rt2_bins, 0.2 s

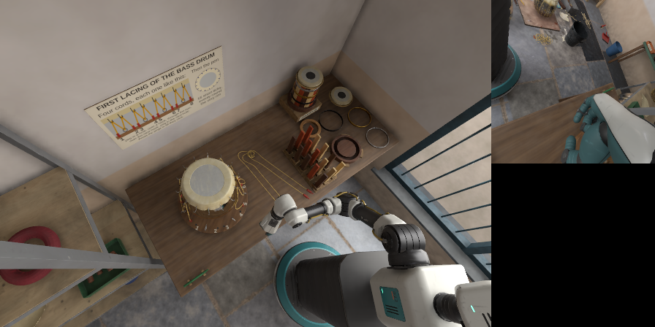R 386 -319 180, 5 -31 -95, 42 87 -26, 13, tips 17 27 106, 17 66 107, 6 43 75, -10 40 66, -21 39 59. Base. Camera 550 -125 1405, -5 -38 -92, -100 5 3

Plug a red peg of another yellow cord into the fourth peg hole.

0 129 128 128 128 128 128 220 128 128 128 128 128 128 128 128 128 128 128 128 128 128 128 145 122 110
